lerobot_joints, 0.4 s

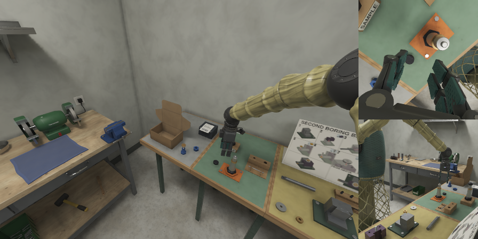R joints 125 -15 32 78 -24 -50 111, 773 201 146, 0 -1 -100, -90 -43 1, 52. Torso joints 731. Camera 122 55 723, 69 51 -52, 59 -81 0
{"j1.pos": 125.3, "j2.pos": -15.0, "j3.pos": 31.8, "j4.pos": 78.5, "j5.pos": -23.5, "j6.pos": -50.2, "j7.pos": 110.7, "grip.pos": 46, "t1.pos": 731.3}

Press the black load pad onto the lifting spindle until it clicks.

{"j1.pos": 116.4, "j2.pos": -16.1, "j3.pos": 34.9, "j4.pos": 73.3, "j5.pos": -32.6, "j6.pos": -49.3, "j7.pos": 90.1, "grip.pos": 46, "t1.pos": 732.1}
